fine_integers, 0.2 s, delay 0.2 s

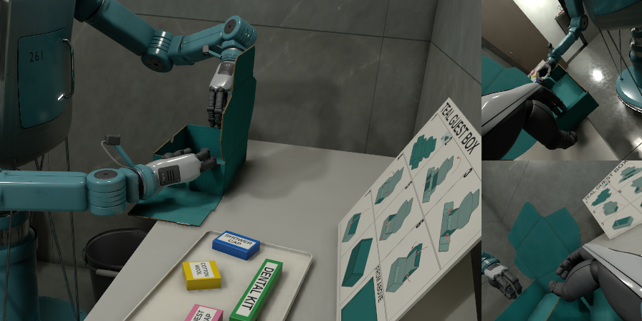R 493 -58 74, 4 100 -7, 98 -3 18, 17, tips 21 34 123, 21 67 125, 6 67 125. L 493 175 90, 0 0 -100, 4 100 0, 46, tips 15 -16 124, 22 -77 125, 4 -77 125. Camera 746 -1101 456, -14 93 -34, 98 17 7
49278,-5785,7356,-12019,-13804,-13292,1730,2149,3431,12288,2068,6654,12492,609,6669,12458,49349,17486,9006,624,31373,-52,4603,1463,-1626,12394,2152,-7709,12514,358,-7749,12492

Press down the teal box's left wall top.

49080,-5704,6185,-12073,-13596,-13162,2533,1474,2705,12433,2065,6676,12497,403,6699,12511,49401,17720,7147,621,31387,-45,4662,1480,-1655,12389,2147,-7676,12509,470,-7773,12603
